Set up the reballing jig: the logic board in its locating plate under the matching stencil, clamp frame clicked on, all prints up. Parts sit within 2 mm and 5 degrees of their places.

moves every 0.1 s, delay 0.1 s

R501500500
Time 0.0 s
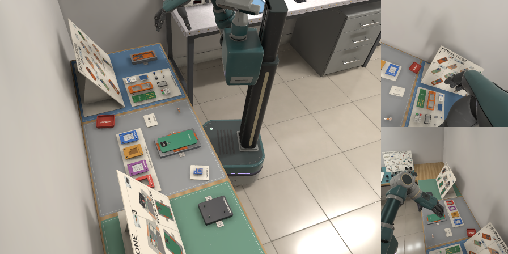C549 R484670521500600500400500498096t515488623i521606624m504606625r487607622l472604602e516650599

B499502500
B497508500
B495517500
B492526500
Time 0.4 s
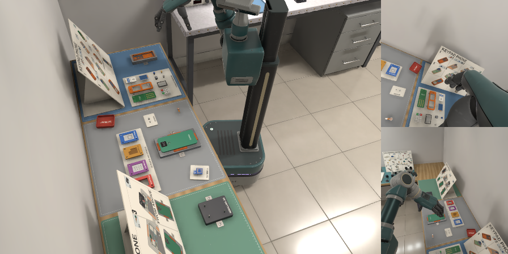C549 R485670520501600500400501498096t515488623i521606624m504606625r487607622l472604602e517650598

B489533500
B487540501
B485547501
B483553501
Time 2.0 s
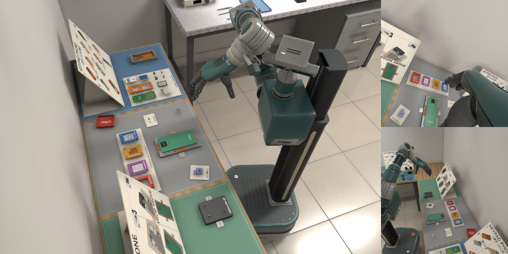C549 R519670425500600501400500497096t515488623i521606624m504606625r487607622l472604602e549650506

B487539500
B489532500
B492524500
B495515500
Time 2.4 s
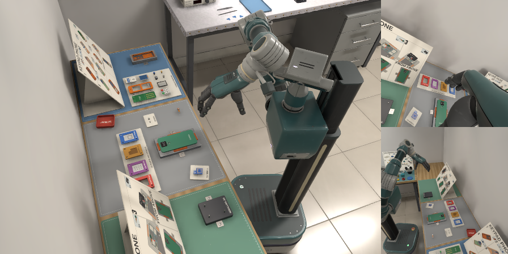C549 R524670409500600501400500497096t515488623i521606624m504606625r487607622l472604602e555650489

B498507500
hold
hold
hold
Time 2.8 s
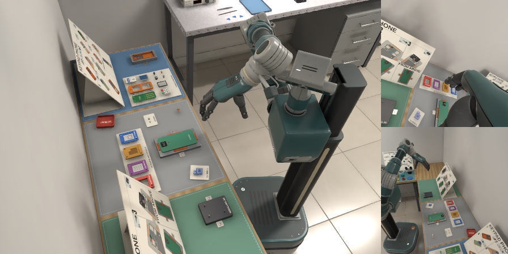C549 R525670407500600500400500497096t515488623i521606624m504606625r487607622l472604602e557650485

hold
hold
hold
Ri501500500r500495501
Rm501500500r500472499l501485506
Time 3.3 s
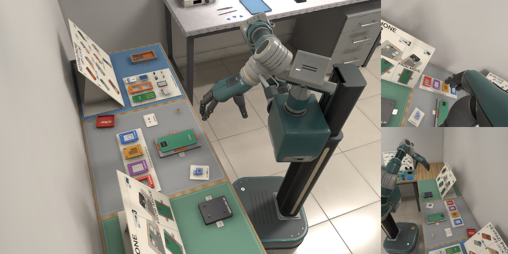C549 R525670407500600500400500497096t515488623i521606624m504606625r487607622l472604602e557650485

Ri502500500m502500500r501440477l505454502
Rr502441452l507436478
Rr504465447l506452454
Rr502491466
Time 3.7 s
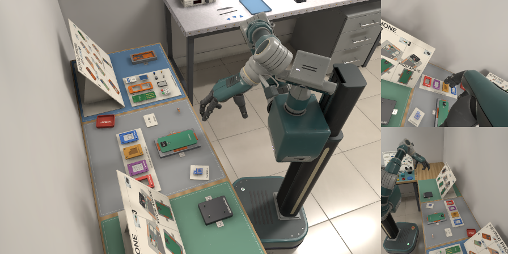C549 R525670407500600500400500497096t515488623i523605624m506606625r488549601l474559604e557650485

Rr500500488l501499477
Rr500500497l500501493
R498501501t500504501i501493501m500496500l500501496
R491505505500499500500t500505501i501492501m500495500
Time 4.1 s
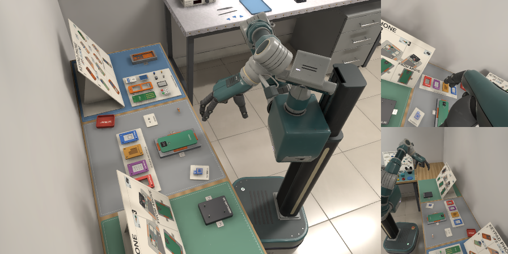C549 R525670407500600500400500497096t515488623i523606624m506606625r490540567l478539562e557650485

R482511509t500504501i500493501m500495500
R472519514500498500500t500506501i500497500m500495500
R466526517500497500500t500505500m500495500
R464531519500496500500t500504501i500499500m500499500
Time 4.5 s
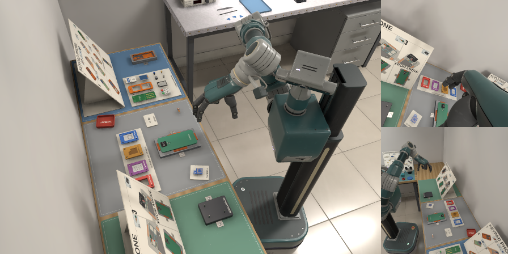C549 R518675410501600501400501495091t515493624i524597626m506601625r490540566l478539559e552652490

R466533518500496501500t500511501i500494500m500495500r500500498l501500499
R467534517500496501500t500501500i500500499m501498500r500500499l501500500
R467535516500496500500t500499499i500501500e481517523
R467535516500497500500r500500501
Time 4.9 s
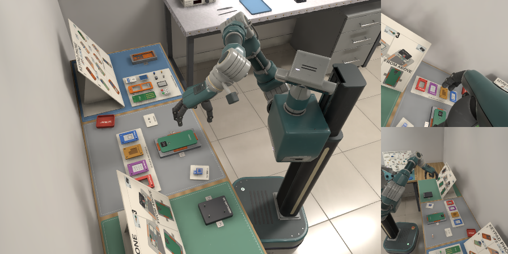C549 R502689418500600501401500489077t515502625i524593625m506596625r490540565l479539559e541659501

R468535516500497501500m500501500
R468536516500496501500
R467536516500496500500
R467536516500497500500
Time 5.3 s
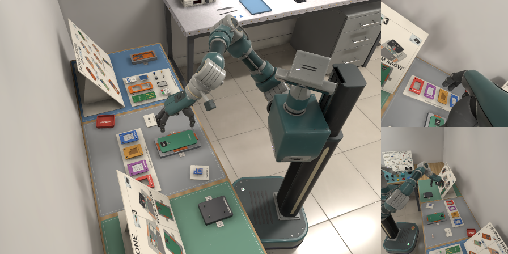C549 R488704425500600501401500484084t515497624i524596625m507596625r490540566l479539559e534667509

R468536516500497501500
R468536516499496501500
R468536516500496500500e488523513
R468537515500497500500e489522511
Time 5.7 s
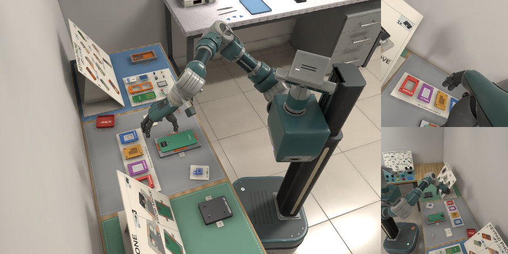C549 R476718432500600501402500479084t515497624i524596625m507596625r490540566l479539559e527678516

R469537515500497501500
R469538515500496501500
R470539515500496501500
R471540514500497501500
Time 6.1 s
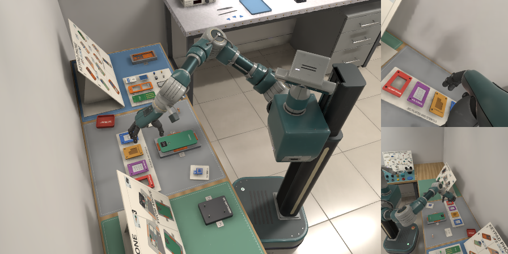C549 R462734439500600500403500474084t515497624i524596625m507596625r490540566l479539559e522688520

R472539514500497500500
R473540513500497500500
R476537512500497501500
R483528509500497501500
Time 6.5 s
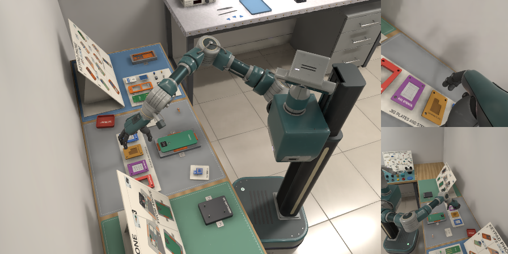C549 R447753446501600500405501468084t515497624i524596625m507596625r490540566l479539559e518699522

R490518505
R496508502
hold
hold
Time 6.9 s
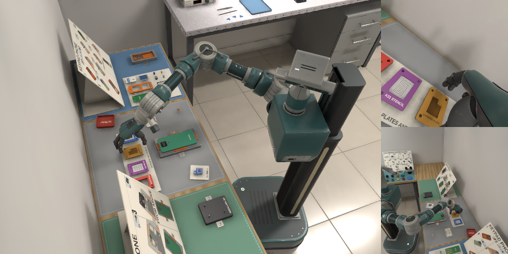C549 R442762449500600500406500466084t515497624i524596625m507596625r490540566l479539559e516705522

hold
hold
hold
R502498498
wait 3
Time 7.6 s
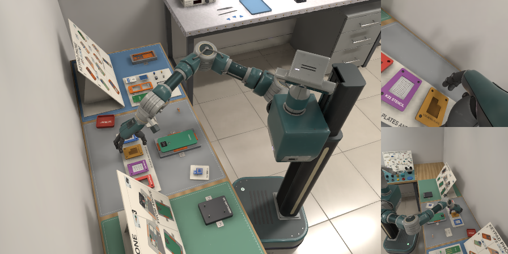C549 R442762448500600500406500466084t515497624i524596625m507596625r490540566l479539559e516705522

R500507499
R498514499
R499518500e498507499
R500516500e498506499
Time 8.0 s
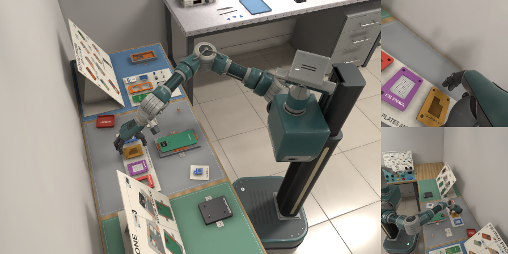C549 R442765448500600500406500466084t515497624i524596625m507596625r490540566l479539559e515706522

R501513499e498506499
R501511499e498507499
R501506499e499504499
Re500502500
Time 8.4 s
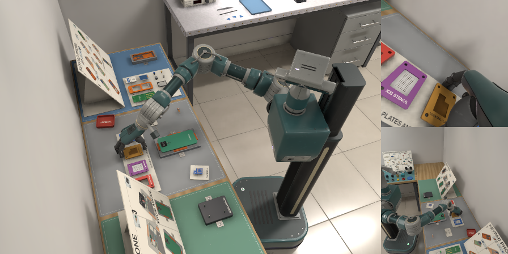C549 R441771448500600500406500466084t515497624i524596625m507596625r490540566l479539559e515708522

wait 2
R501500499
R501498499t500504500i500498500m500497500
R501497499t500507500i500495500m500495500
hold
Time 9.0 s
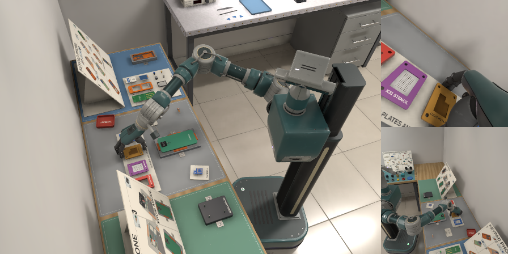C549 R441770448500600500406500466082t515499624i524595626m506596625r490540566l479539559e515708522

Rt500506500i500496500m499500500
Rt500502500i500500499m500499500
Rt500508500i500497500m500497500r500500499
Rt500514501i499493501m500493500r500500497l500500497
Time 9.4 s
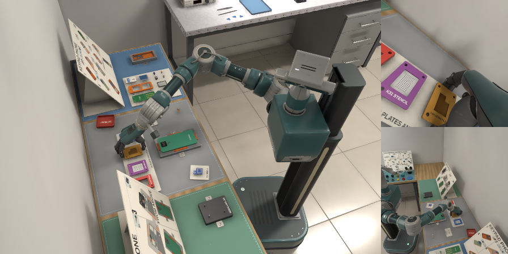C549 R441770448500600500406500466075t515504624i524592625m506594625r490540566l479539559e515708522

Rt501519500i499490501m500491500
Rr500500497
Rt501518499i500489500m500490499r500500497l501501498
Rl501501498
Rm500491499r500500497l501501498
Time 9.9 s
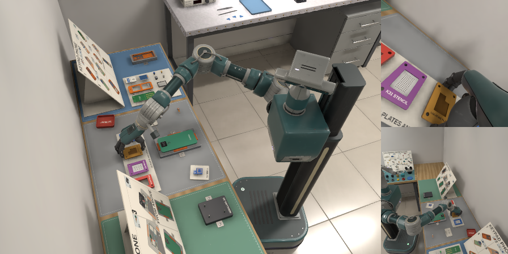C549 R441770448500600500406500466071t515506625i524591625m506592625r490540562l479540556e515708522

Rt501519499r500500497l500500498
R501498500
R501492500r500501497l500500498
R503485498
R513478490
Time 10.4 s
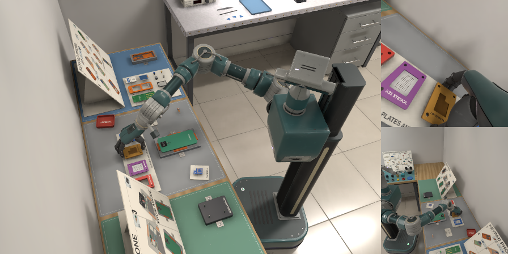C549 R441770448500600500406500466071t515505625i524591625m506591625r490540559l479540553e515707522

R524474481500500500500r500501499l500501499
R534475473
R540480469
R543486466t502519499r499501499l500501499e502482487
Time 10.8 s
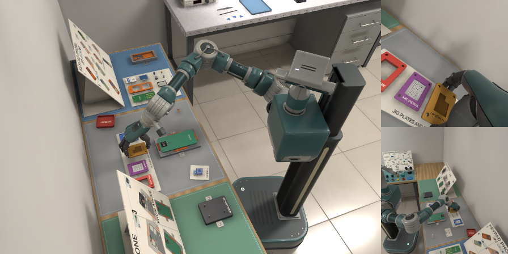C549 R450759442500600500406500466071t515505625i524591625m506591625r490541557l478541552e517701521

R544491465e501483483
R544495465e501484481
R544497465
R545498465
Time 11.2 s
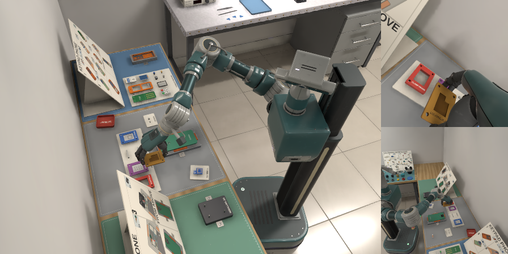C549 R466755429500600500406500466071t516505625i524591625m506591625r490542556l478542551e517693514

R545500465
R545500465
R545501465
R545501465
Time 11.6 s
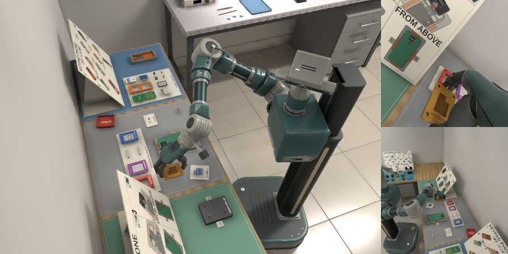C549 R487755413500600500406500466071t516505625i524591625m506591625r490542556l478542551e518688503

R545502465
R544505465500500499500
R544508466e498511460
R543511467e492528461
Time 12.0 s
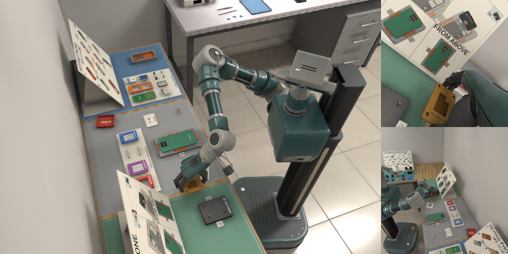C549 R506756398500600500406500466071t516505625i524591625m506591625r490542556l478542551e519686487

R541513469e491538461
R533512475e496528467
R523509482
R512505492
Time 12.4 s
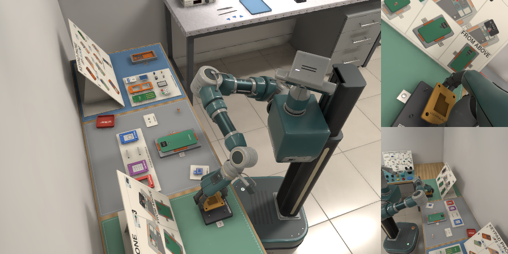C549 R522761385500600500406500466071t516505625i524591625m506591625r490542556l478542551e516697471

R504502498
hold
hold
hold
